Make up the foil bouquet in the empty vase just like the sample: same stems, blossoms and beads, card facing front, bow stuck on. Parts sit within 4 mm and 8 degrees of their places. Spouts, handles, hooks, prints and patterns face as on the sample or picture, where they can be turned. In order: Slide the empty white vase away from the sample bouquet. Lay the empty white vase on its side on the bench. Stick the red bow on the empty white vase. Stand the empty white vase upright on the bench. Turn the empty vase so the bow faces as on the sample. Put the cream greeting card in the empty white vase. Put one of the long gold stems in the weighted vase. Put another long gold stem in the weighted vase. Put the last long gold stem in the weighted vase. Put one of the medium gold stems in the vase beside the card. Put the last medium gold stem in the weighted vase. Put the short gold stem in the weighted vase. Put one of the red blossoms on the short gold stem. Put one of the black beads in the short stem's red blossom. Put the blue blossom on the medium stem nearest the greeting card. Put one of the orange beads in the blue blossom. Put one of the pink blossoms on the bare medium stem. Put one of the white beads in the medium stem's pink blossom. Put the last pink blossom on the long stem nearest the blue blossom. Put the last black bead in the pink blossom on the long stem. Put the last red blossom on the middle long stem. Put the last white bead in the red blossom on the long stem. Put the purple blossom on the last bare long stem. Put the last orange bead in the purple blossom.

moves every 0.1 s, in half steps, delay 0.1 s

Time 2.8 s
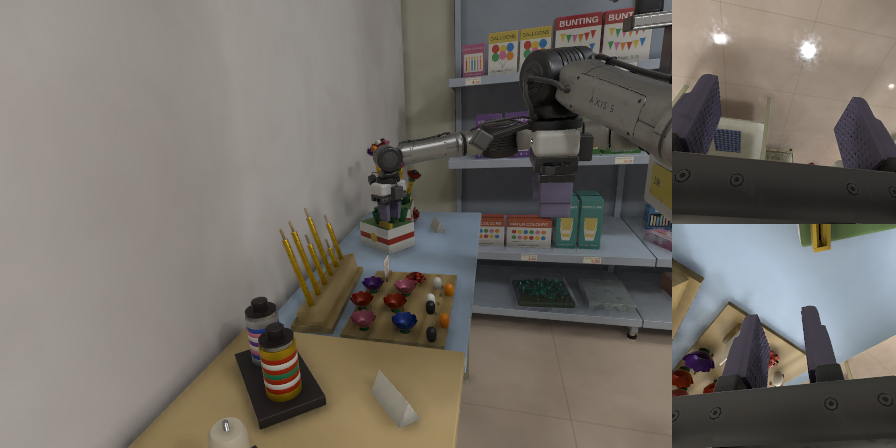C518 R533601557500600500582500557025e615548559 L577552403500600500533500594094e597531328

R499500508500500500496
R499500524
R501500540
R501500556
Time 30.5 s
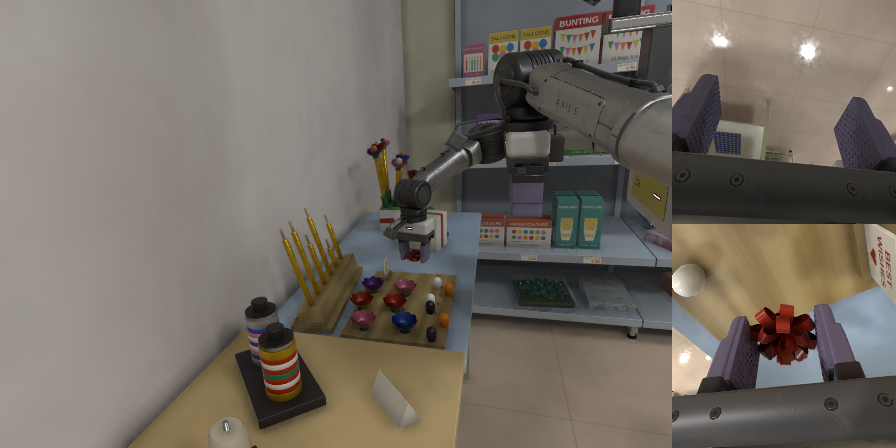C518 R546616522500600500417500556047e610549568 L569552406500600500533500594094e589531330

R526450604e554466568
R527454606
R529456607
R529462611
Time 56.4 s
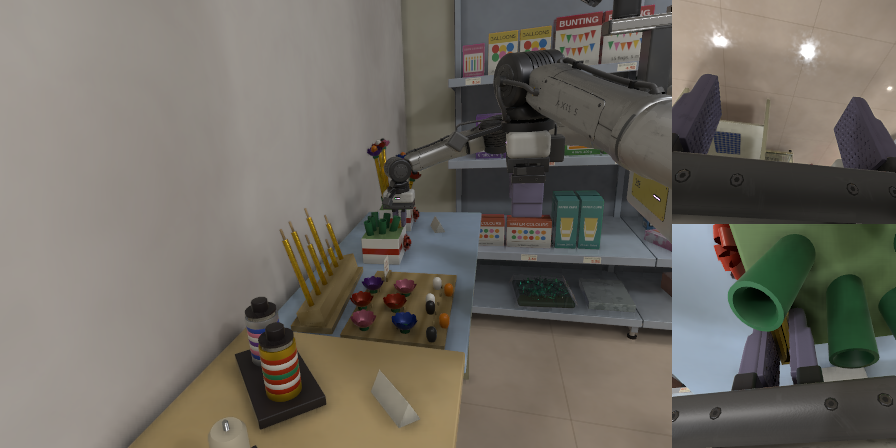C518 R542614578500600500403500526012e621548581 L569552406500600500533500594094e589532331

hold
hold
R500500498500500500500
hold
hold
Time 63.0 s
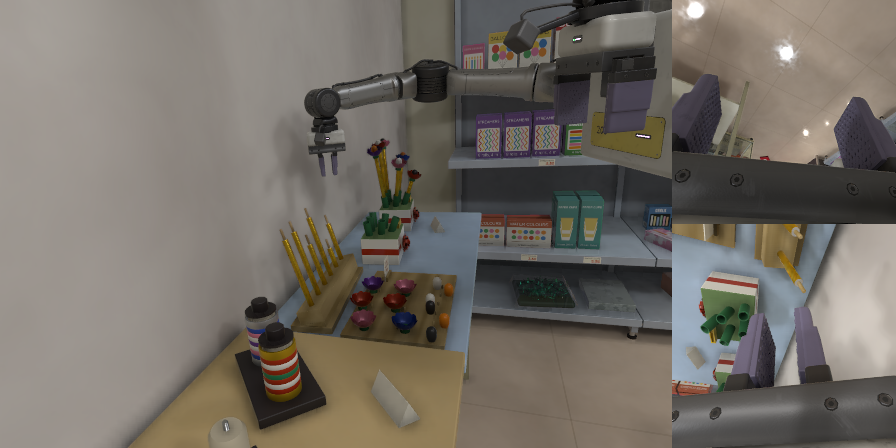C518 R492557529500600500400500491020e567505561 L576521377500600500498500600094e621501314

R536560494500512500500
R545576493500516500500
R553588490500518500500e518530532
R555594489500520500500e517530528
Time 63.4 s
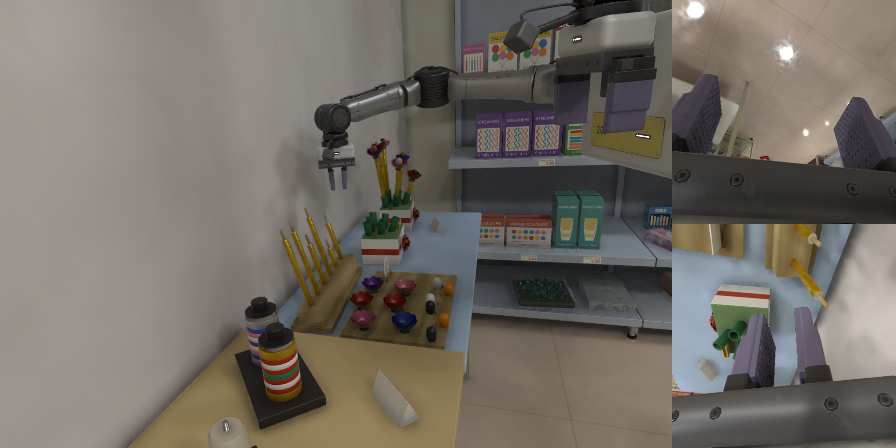C518 R500572527500600500400500501020e570511568 L576521377500600500498500600094e621501314

R555594489500520500500e515534522
R557594489500520500506e517538522
R557596489498522500500e514542518
R555594487498520500500e509540509
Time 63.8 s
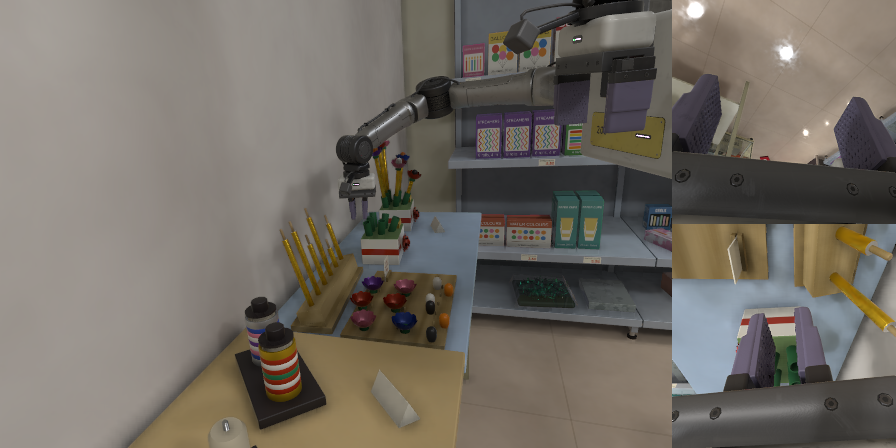C518 R513593525500600500401500517020e573519573 L576521377500600500498500600094e621501314

R551586490500518500500
R543572491500516500500
R534556494500512500500
R522536495500508500500
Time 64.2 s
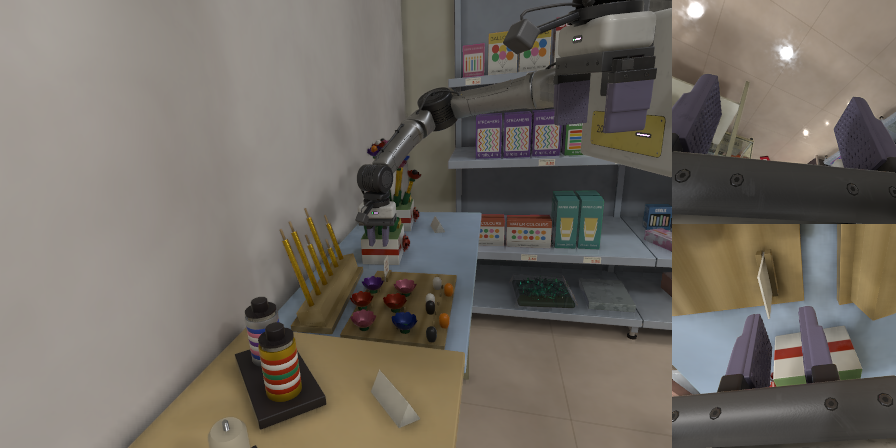C518 R522609523500600500404500529026e575525574 L576521377500600500498500600094e621500314

R510518499
hold
hold
R497510494
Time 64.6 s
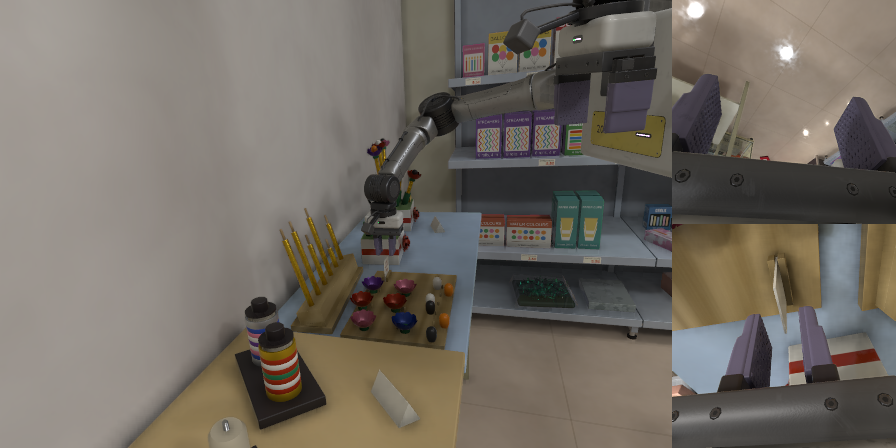C518 R525614523500600500405500532026e575528574 L576521377500600500498500600094e621500314

R497522488
R499526488500498500500
R499524494
R498522498
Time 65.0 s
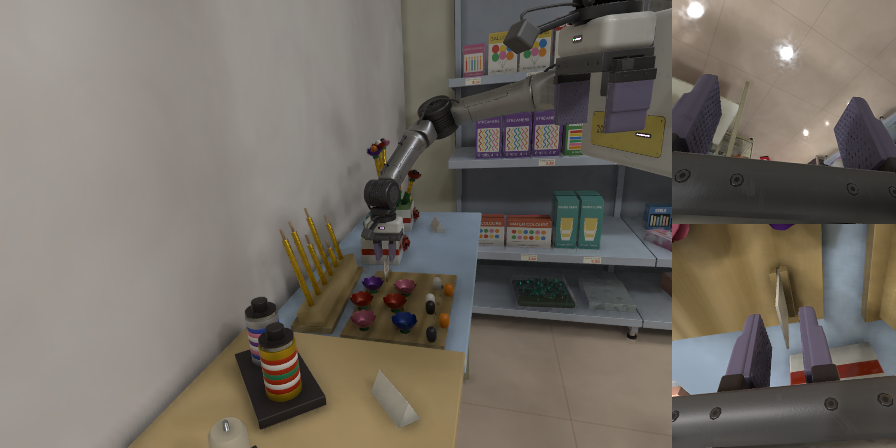C518 R525618521500600500405500532026e574531572 L576521377500600500498500600094e621500314

R500520500e495506493
R500512500
hold
hold
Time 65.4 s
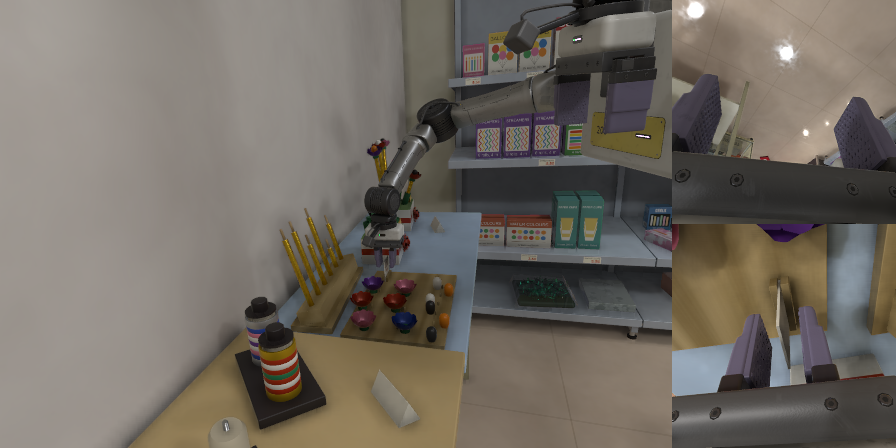C518 R525623520500600500405500532026e573532570 L576521377500600500498500600094e621501314

R500500500500500500497
R500500500500500500496
hold
hold
hold
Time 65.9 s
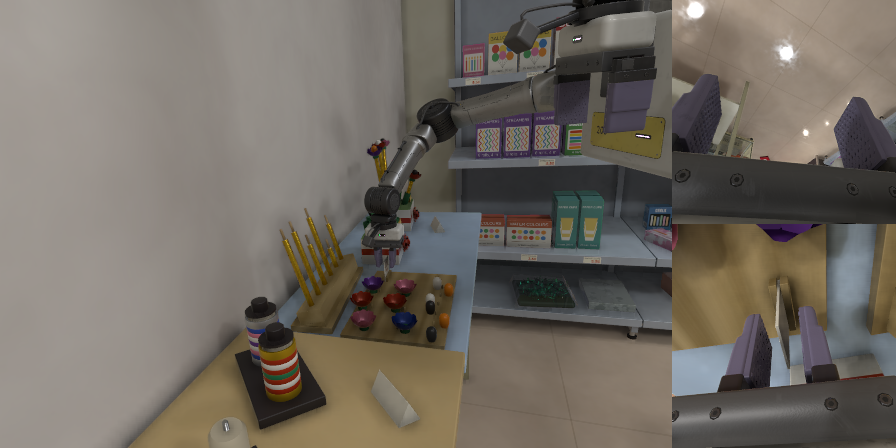C518 R525622521500600500405500532022e573532570 L576521377500600500498500600094e621501314

R500500500500500500497
hold
R500500500500500500497
hold
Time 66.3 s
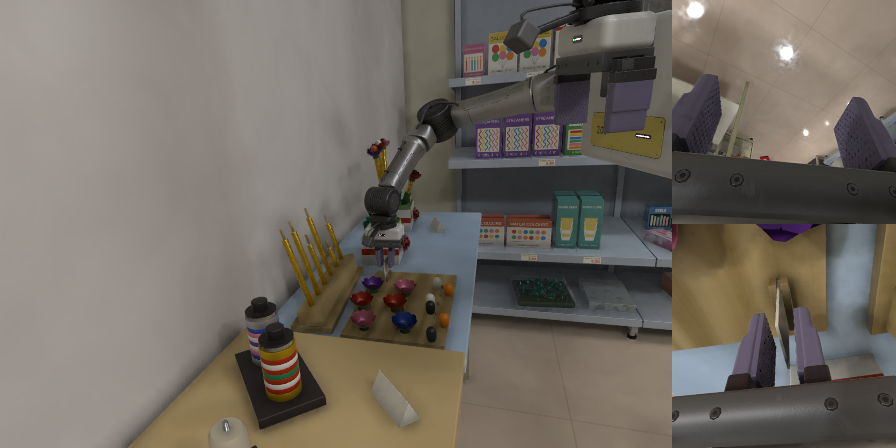C518 R525622521500600500405500532016e573532570 L576521377500600500498500600094e621501314

R500500500500500500497
hold
R500500500500500500497
hold
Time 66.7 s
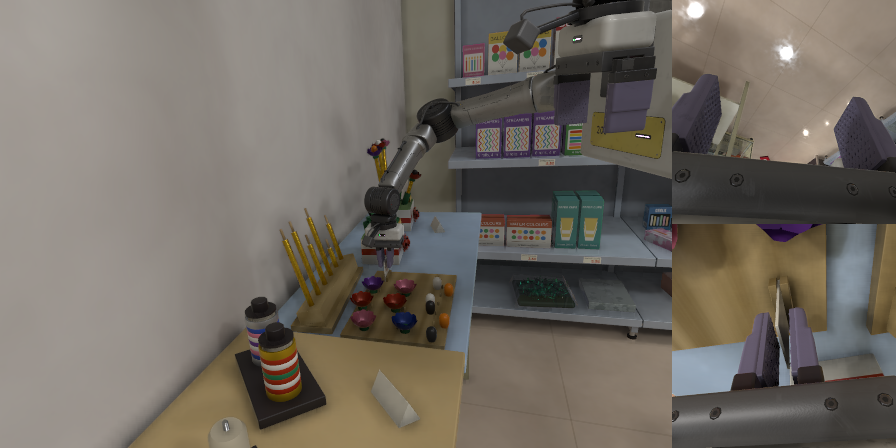C518 R525622521500600500405500532010e573532570 L576521377500600500498500600094e621501314

R500500500500500500497
hold
R500500500500500500497
hold
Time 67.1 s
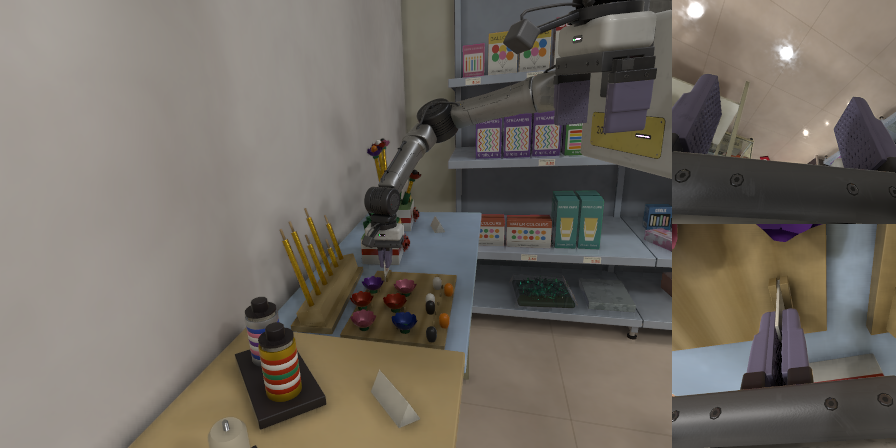C518 R525622521500600500405500532002e573532570 L576521377500600500498500600094e621501314

hold
R500476500
R500450504
R507436527500500500508
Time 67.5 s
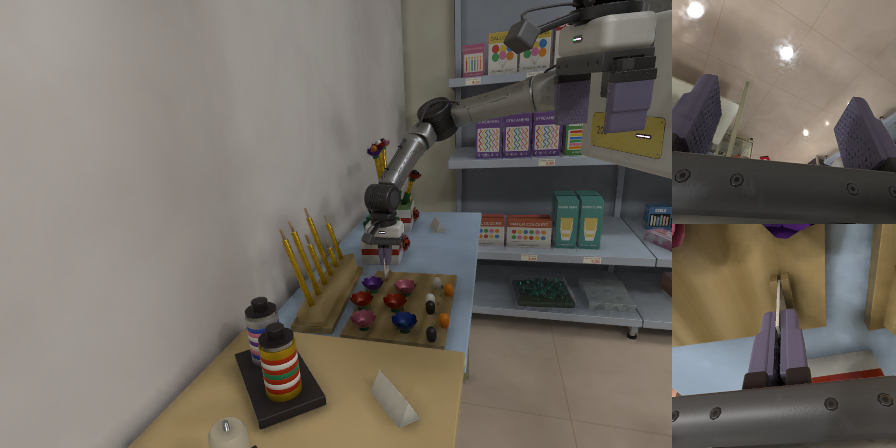C518 R525619520500600500405500532002e573531571 L576521377500600500498500600094e621501314

R516432552500498498500
R525428576e548452563
R529424589500498500500e563452571
R529422595500496500500e571454570
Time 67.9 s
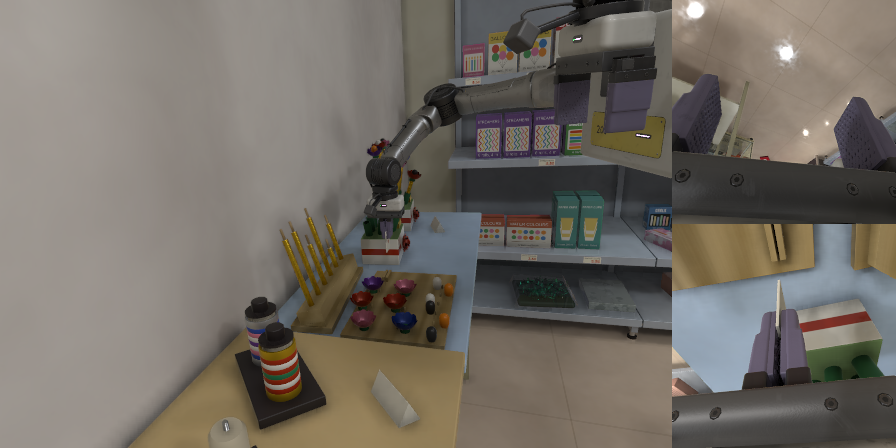C518 R529601536500600500405500530002e584520586 L576521377500600500498500600094e621500314

R529424595
R529424595500498498500
R529430595500496500500
R529462595
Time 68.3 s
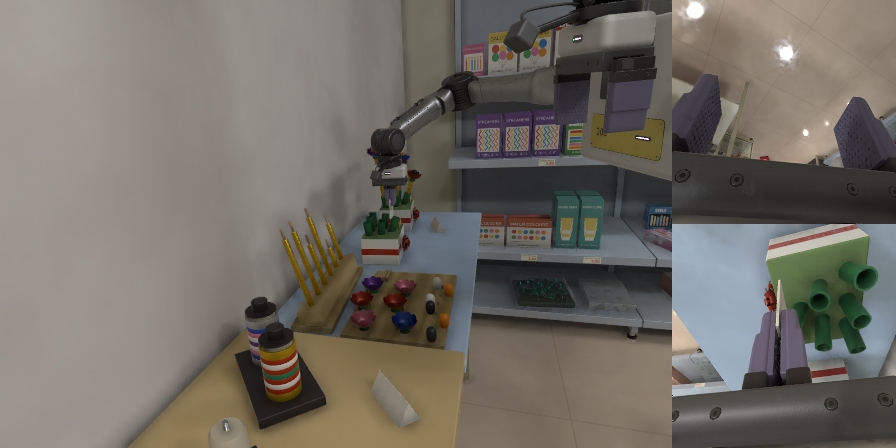C518 R536584557500600499404500528002e602513599 L576521377500600500498500600094e621501314

R529502593500498500500e560500531
R523542578500498500500
R517566558502498500500
R510564533502498500500
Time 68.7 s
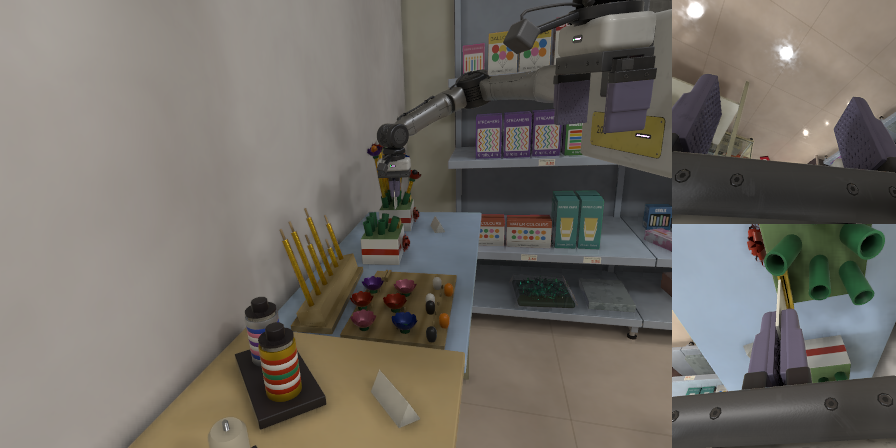C518 R540589574500600499404500526002e610514604 L576521377500600500498500600094e621500314

R504544514
R500524504
hold
hold
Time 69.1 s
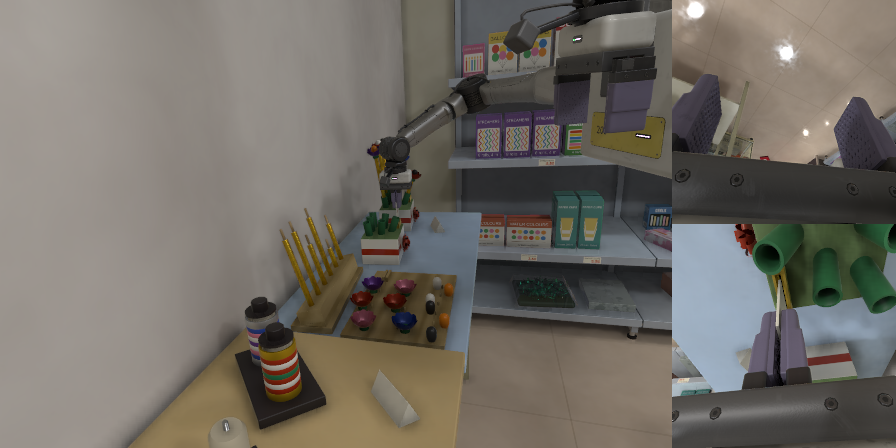C518 R541597577500600500403500526002e611517604 L576521377500600500498500600094e621501314

hold
R500502500
R500506500
R500510500
R500512500498498500500
R500512498
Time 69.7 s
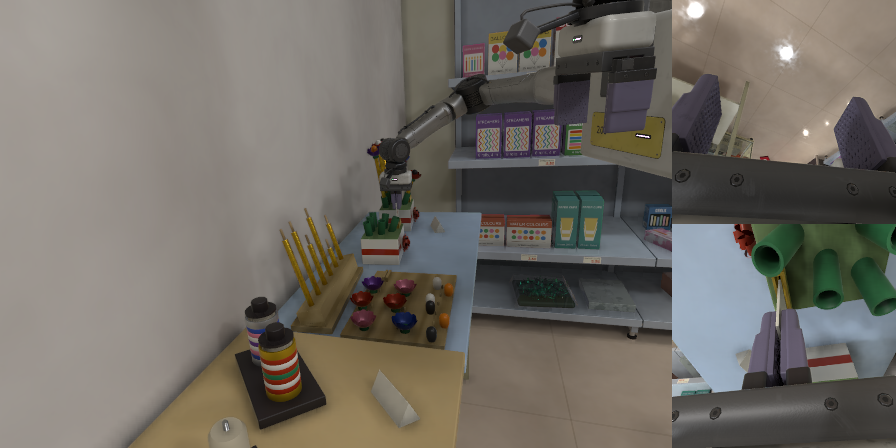C518 R541599577500600500403500525002e610518604 L576521377500600500498500600094e621501314

R500510498
R500510500
R500512500
R500512500
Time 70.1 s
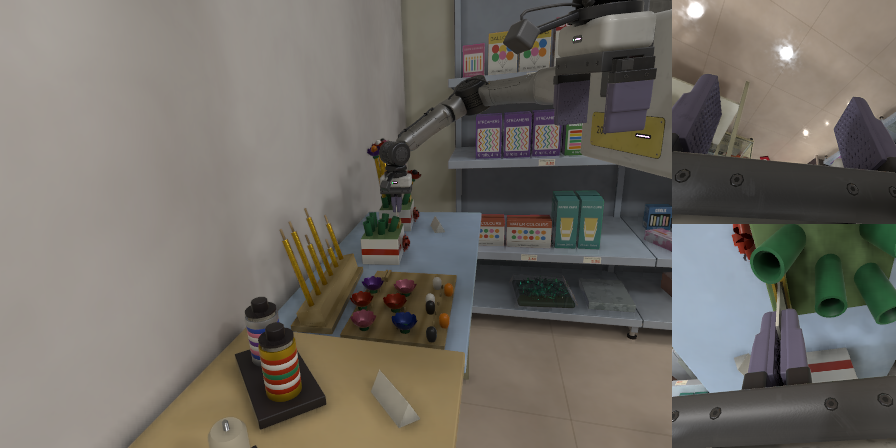C518 R541601577500600499403500525002e610518604 L576521377500600500498500600094e621501314

R500512500
R500508500
R500504500
hold
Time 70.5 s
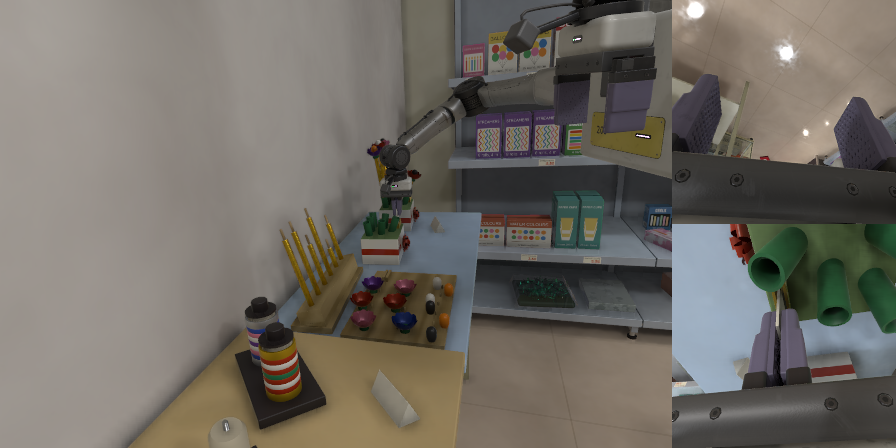C518 R541604577500600499403500525002e609519603 L576521377500600500498500600094e621501314

hold
R500500500500500500513
hold
hold
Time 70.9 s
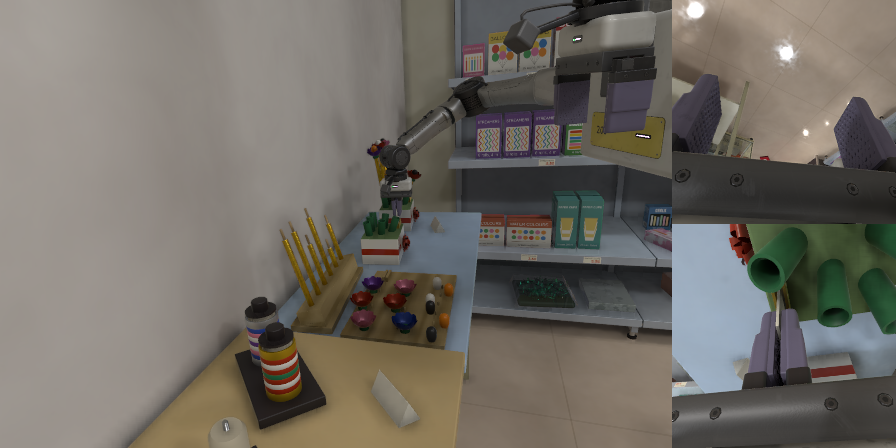C518 R541604577500600499403500525002e609519603 L576521377500600500498500600094e621501314

hold
R500498500
R500480500
R498458498502498500500
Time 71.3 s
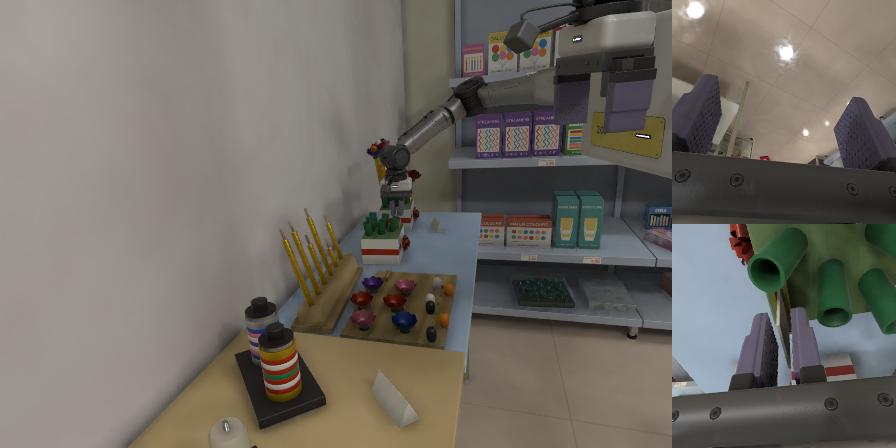C518 R541603577500600499403500525015e610519603 L576521377500600500498500600094e621501314

R482450482506488503500e490478497
R461454460513474507500
R443460442519464510500
R436468433523458511500
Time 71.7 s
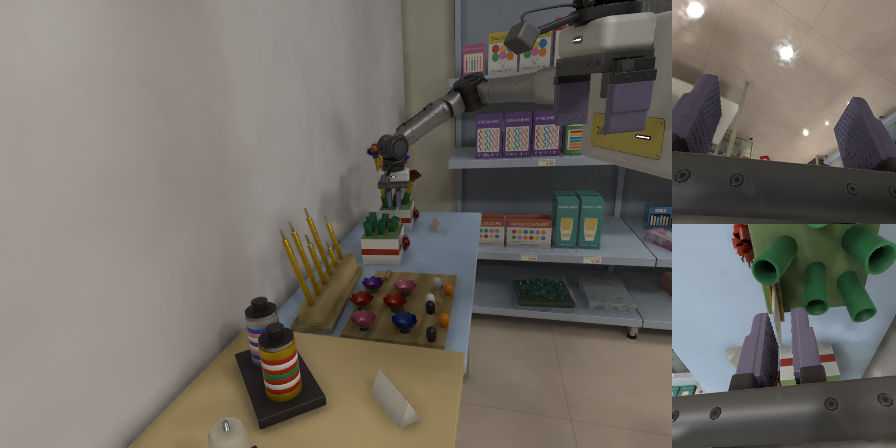C518 R537594572497600504401496515015e607515602 L576521377500600500498500600094e621501314

R433474429526454513500
R431474430526454513500
R429474430526454513500
R429472430526454513500e435482445
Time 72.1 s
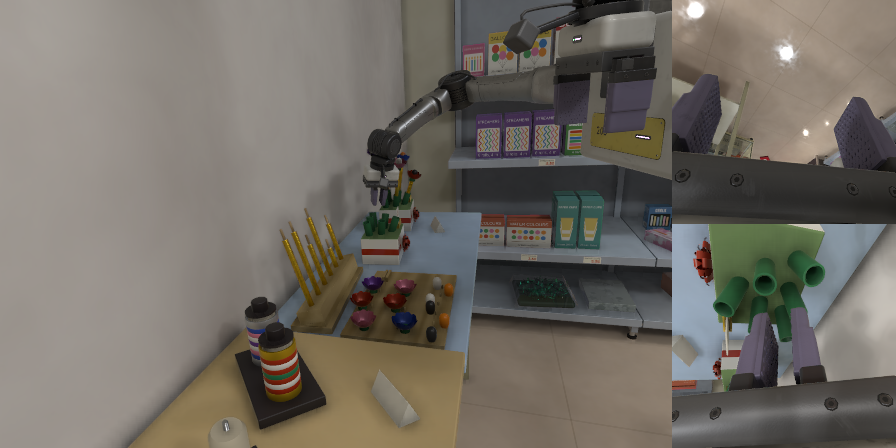C518 R521587555481596521404487475015e589512590 L576521377500600500498500600094e621501314

R431472428525454511500e439482443
R431474428524456513519e443484440
R431476428524456513500e449484440
R431474428526454513500e450486435
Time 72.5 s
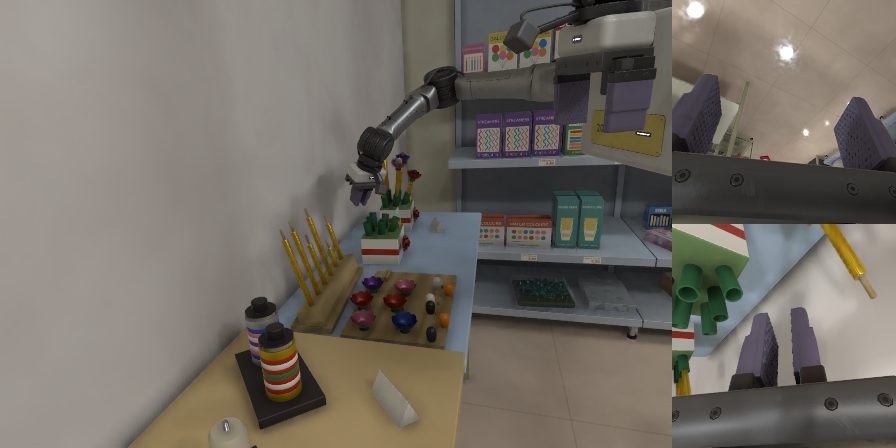C518 R507581541465589528418486445015e579509580 L576521377500600500498500600094e621500314

R429478426526454513500
R431488426524454513500
R433496427523456511500
R437502431522458512500
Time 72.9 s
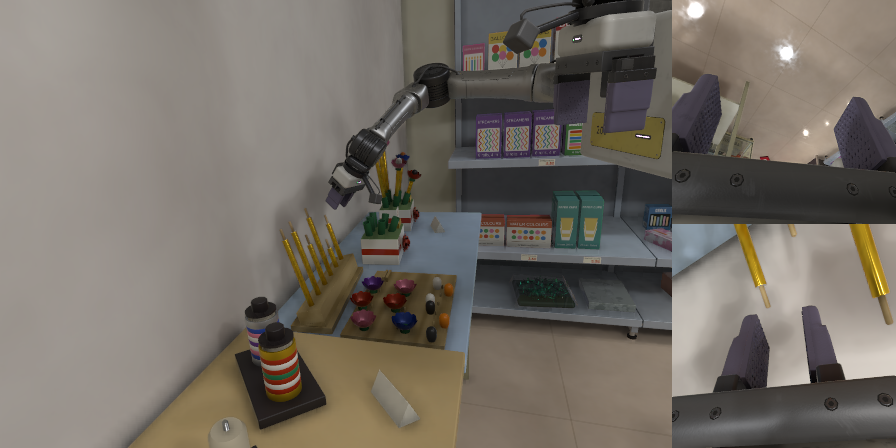C518 R490577522444578528447493415034e566508561 L576521377500600500498500600094e621501314

R451506445517466510500
R466506464513478507500
R482504482506488503500
hold
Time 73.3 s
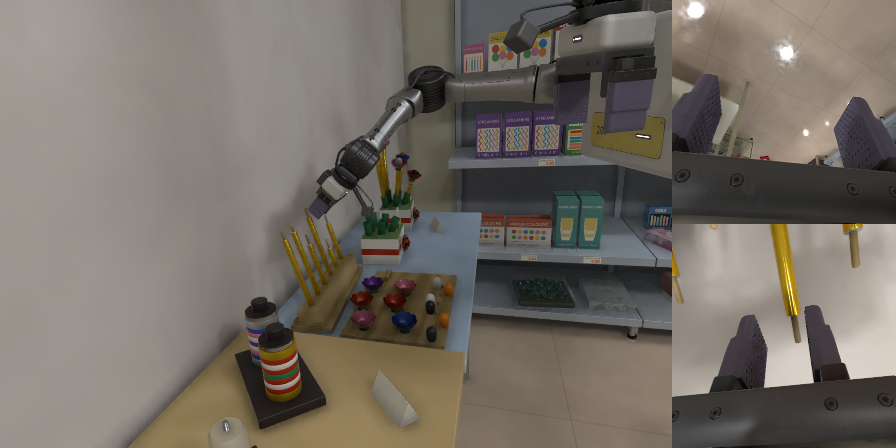C518 R480578511434571524467502405034e562510553 L576521377500600500498500600094e621501314

hold
hold
hold
R494518501
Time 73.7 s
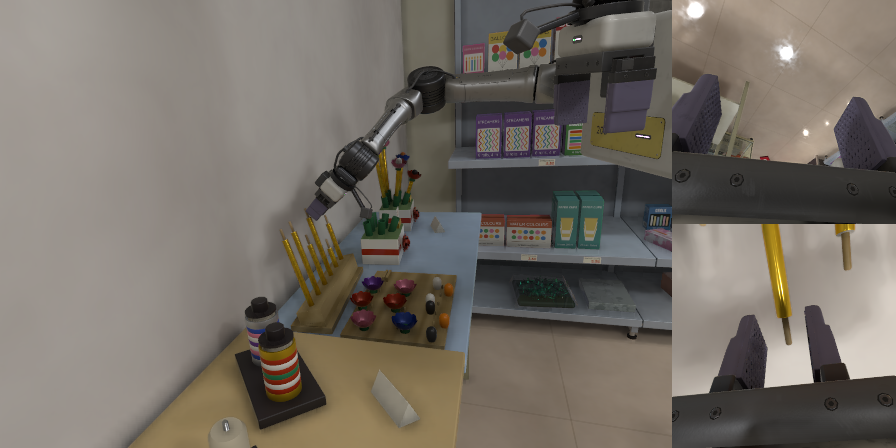C518 R480578511434571523468502405034e563510553 L576521377500600500498500600094e621501314

R490532503
R487534506e494518487
R485528508
R483526508
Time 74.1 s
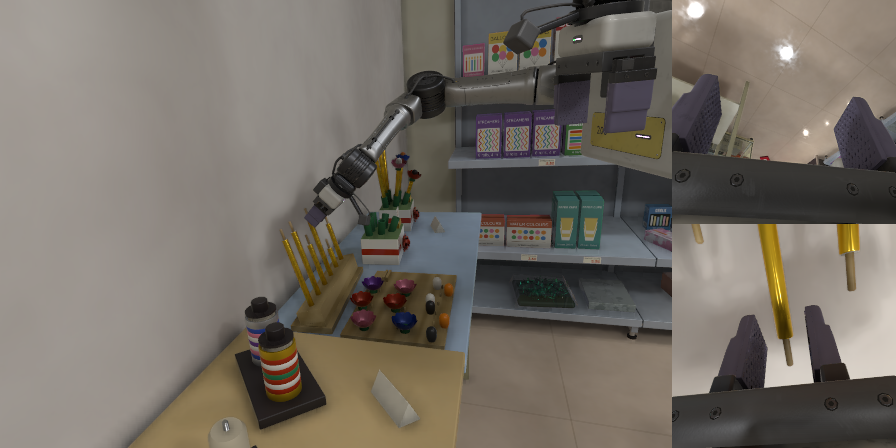C518 R478584512434571523468502405034e561514551 L576521377500600500498500600094e621501314

R483522506
R483520506
R485518506
R490508503
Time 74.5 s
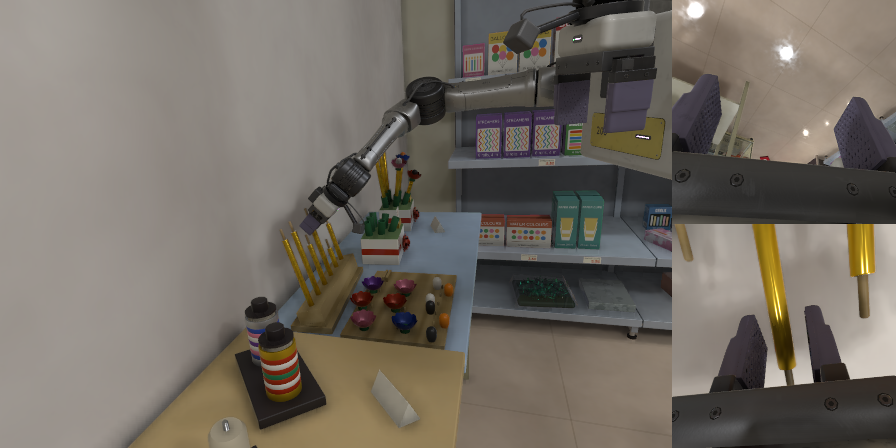C518 R474589513434571523468502405034e561518548 L576521377500600500498500600094e621501314

hold
R500500500
R500500500502500500497
hold
R500500500
